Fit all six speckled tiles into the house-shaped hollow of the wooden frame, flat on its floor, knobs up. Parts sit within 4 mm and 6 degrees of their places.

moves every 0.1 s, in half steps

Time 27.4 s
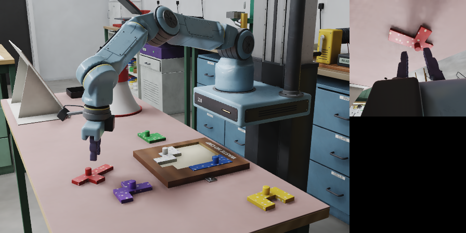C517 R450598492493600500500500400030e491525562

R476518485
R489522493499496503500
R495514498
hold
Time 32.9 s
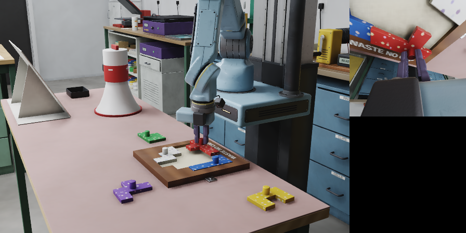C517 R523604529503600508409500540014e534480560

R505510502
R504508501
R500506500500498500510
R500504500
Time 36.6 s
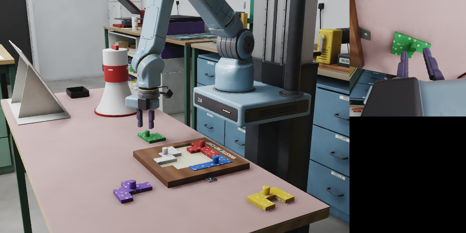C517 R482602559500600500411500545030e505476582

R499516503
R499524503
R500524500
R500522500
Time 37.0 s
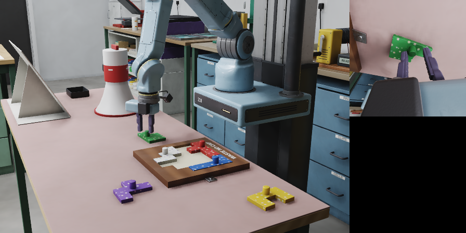C517 R482606559500600500411500545030e503479581

R500516500
hold
hold
R500500500500500500470
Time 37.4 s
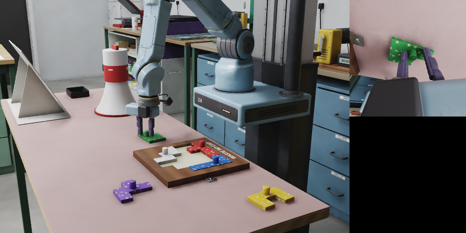C517 R482609559500600500411500545030e502481580

hold
hold
hold
hold
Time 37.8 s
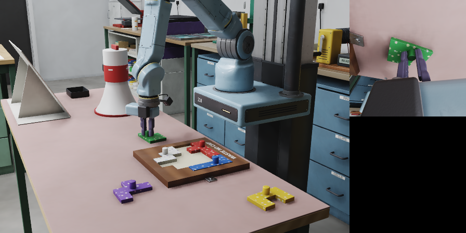C517 R482609559500600500411500545014e502481580

hold
hold
hold
R500482500
R502460499
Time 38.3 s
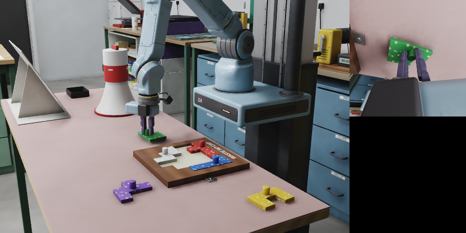C517 R482607559500600500411500545014e502480581

R504442494500496500500
R511440483500486500500
R527456461500470500500
R541476441502454499500
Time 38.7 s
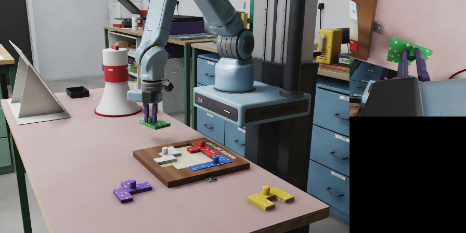C517 R485596555500600499406500534014e509472584

R552492420502438499500
R562498410500428500500
R566500405498426501500
R566500405498426501500
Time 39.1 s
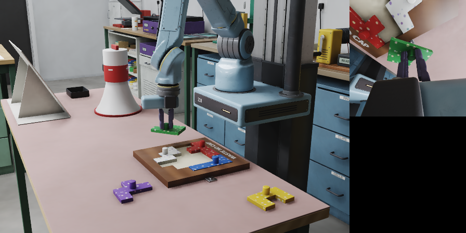C517 R500595534500600500403500476014e514474576

R564500405500424500500
R562500406500426500500
R563502408500428500500
R559504414500432500500e522534454
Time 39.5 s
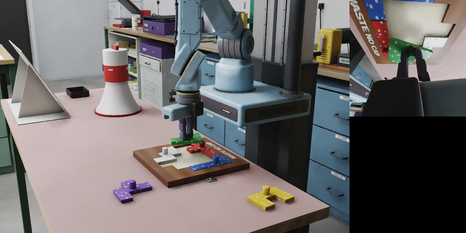C517 R512595516500600500426500433014e518481567

R548512432498446501500e518532460
R533520455498464501500
R515526476500480500500
R505526490
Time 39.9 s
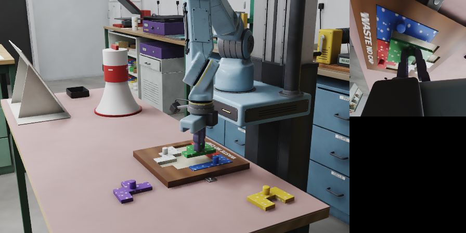C517 R520600505500600500450500413014e520487560

R500522500
R500516500
hold
hold
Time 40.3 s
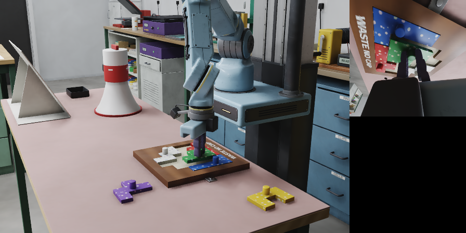C517 R520602504500600500449500414014e520490558

hold
R501502502
R501504502500498500500
R500506500
R500508500
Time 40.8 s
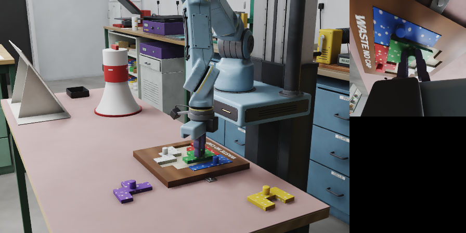C517 R520603505500600500450500413014e520490558

R500510500
R502510499
R504510499
R506510498
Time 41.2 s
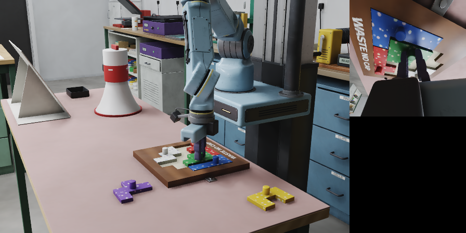C517 R520605505500600500450500413014e520492557

R504508499
R500506500500502500510
hold
hold
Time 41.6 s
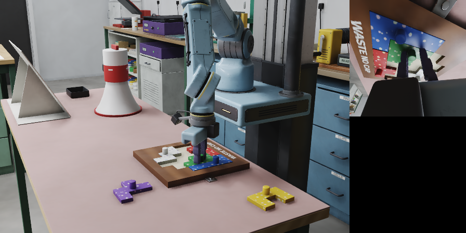C517 R520607504500600500449500414023e520493556

hold
hold
R500500500500500500490
hold
hold
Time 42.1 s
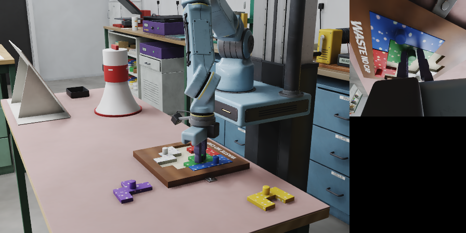C517 R520607504500600500449500414016e520492556

hold
R500500500500500500508
hold
hold
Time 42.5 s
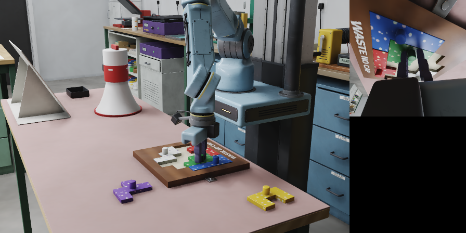C517 R520607504500600500449500414022e520492556

hold
R500498500
R501488502
R501476502
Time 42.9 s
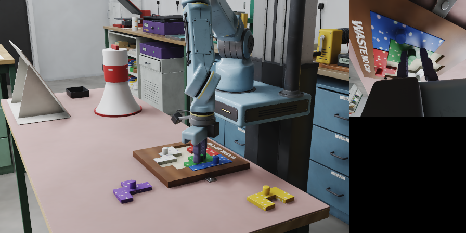C517 R520606504500600500449500414024e520492557

R499466498500498500500
R494464494501496502506
R474472480501488502500
R451484464501478504500
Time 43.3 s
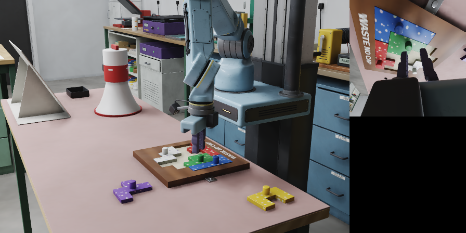C517 R518598503499600500454500411024e520489559

R429498449502470506500
R416500436503462508500
R407500429503458508500
R405500430503460508500
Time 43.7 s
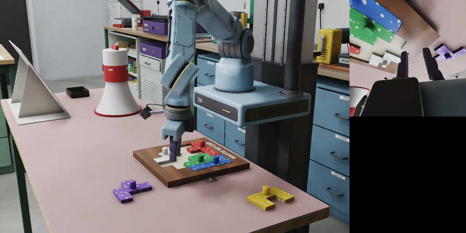C517 R501598489495600501479500402030e513501555

R413500435501462508500
R422500441500464506500
R431500448500468506500
R441502453498474507500
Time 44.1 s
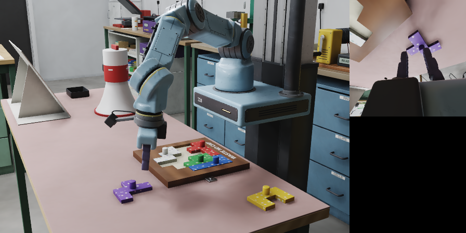C517 R483598476490600500505501400030e510519550

R458506464498480505500
R476518481499488503500
R489522493
R497514497
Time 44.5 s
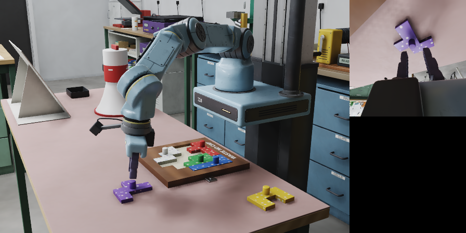C517 R477601471488599498515500401030e510530546

hold
hold
hold
R500506500
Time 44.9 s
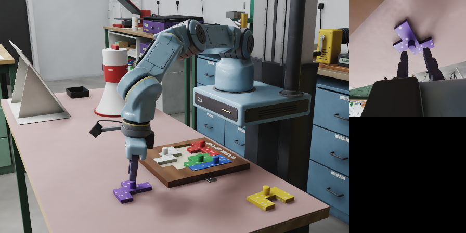C517 R477602471488599498515500401030e511531546

R500514500
R500524500
R500528500
R500524500
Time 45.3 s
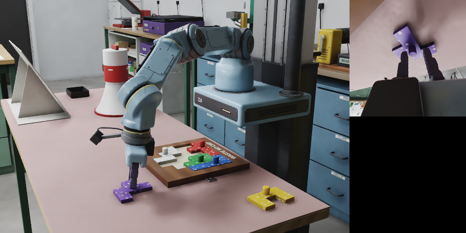C517 R477607471488599498515500401030e511534546

R500514500
R500506500
hold
R500502500500500500470
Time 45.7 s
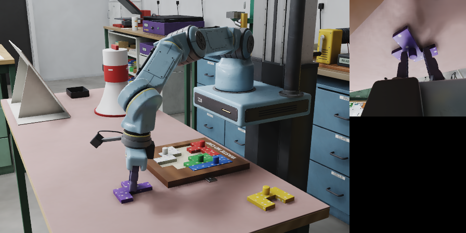C517 R477608471488599498515500401030e511535546

hold
hold
hold
hold
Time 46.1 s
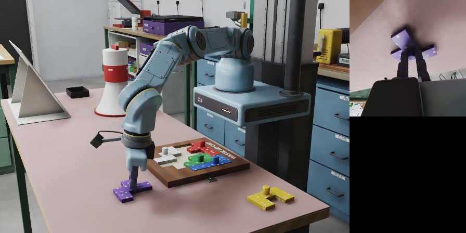C517 R477608471488599498515500401014e511536546

hold
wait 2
R500480500
R500460500
R501440502500506500500
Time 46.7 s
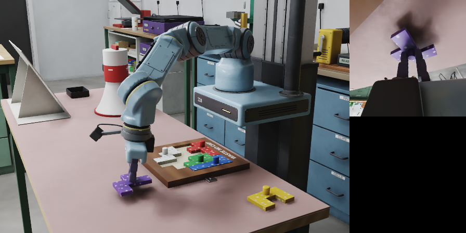C517 R477604471488599498515500401014e511532546

R504438505500514500500
R511452513500534500500
R518476521500556500500
R522492526499574498500
